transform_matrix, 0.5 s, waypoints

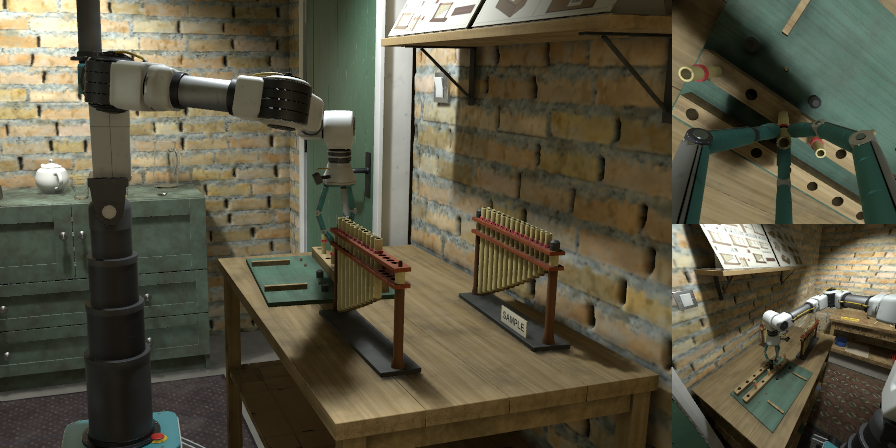R 558 -97 912, 0 0 -100, -6 100 0, 10, tips 0 -11 199, 9 5 199, -11 6 199. Base. Camera 66 -1854 1333, 26 94 -20, 96 -26 1
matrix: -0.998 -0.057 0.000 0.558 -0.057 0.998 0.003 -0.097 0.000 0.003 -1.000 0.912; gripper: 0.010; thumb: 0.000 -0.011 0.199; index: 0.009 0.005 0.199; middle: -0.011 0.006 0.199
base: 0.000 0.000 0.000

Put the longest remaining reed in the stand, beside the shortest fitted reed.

matrix: -0.998 -0.057 0.000 0.557 -0.057 0.998 0.003 -0.098 0.000 0.003 -1.000 0.940; gripper: 0.000; thumb: 0.000 -0.003 0.196; index: -0.003 -0.002 0.194; middle: 0.002 -0.001 0.194
